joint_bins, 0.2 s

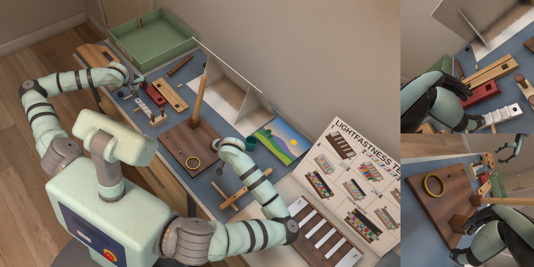R joints 55 54 -39 125 82 -88 18, 480 -117 120, 34 -18 -92, 33 94 -6, 37, tips 13 15 104, 18 64 105, 4 64 106. L joints 62 85 -48 114 85 -76 73, 538 319 153, 0 0 -100, -100 0 0, 36, tips 13 -15 105, 18 -63 105, 4 -64 105. Torso joints 204. Base. Camera -150 -394 1192, 50 30 -81, 53 -85 1

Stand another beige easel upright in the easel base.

95 154 154 121 168 148 90 118 128 128 128 128 128 128 128 128 128 128 128 128 128 128 128 128 115 128 128 128 128 128 128 128 128 128 128 128 128 128
